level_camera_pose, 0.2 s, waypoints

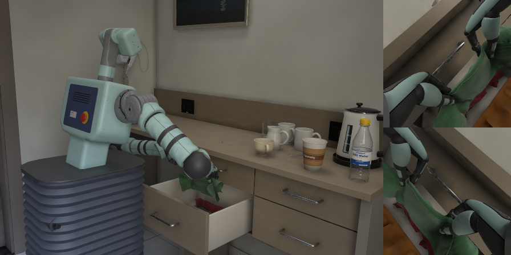R 99 566 1545, 8 97 25, 58 -24 77, 0, tips 12 35 106, 18 45 106, 3 44 106. L 9 566 1637, 25 97 7, -81 25 -54, 0, tips 12 -37 105, 19 -46 107, 4 -47 105. Base. Camera 1259, 0 20 98, 100 -2 0
R525641636508597525558476577000t500500500i500500500m500500500 L502641659525597507419525446000t500500500i500500500m500500500 B500500500

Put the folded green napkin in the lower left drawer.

R526643637508597525559476577000t502516494i499491496m501494497 L503643660525597506417524449001t501485494i498512495m499503498
